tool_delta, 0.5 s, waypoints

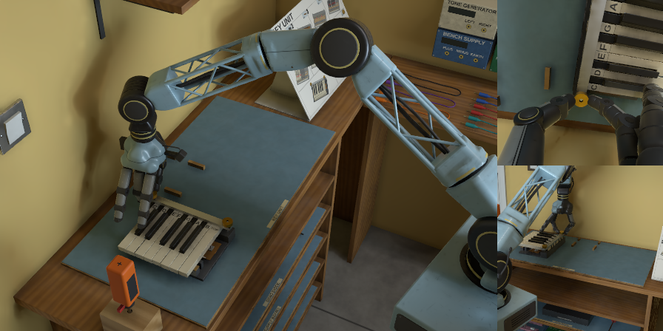R -245 1142 1185, 0 100 -1, -34 -1 -94, 18, tips 0 -20 176, 30 110 169, 0 21 178, -30 111 168. Camera 1223, 0 67 75, 100 0 0

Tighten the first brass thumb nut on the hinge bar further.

R500499499501500552482t500520491i500494503m500463482r500488507
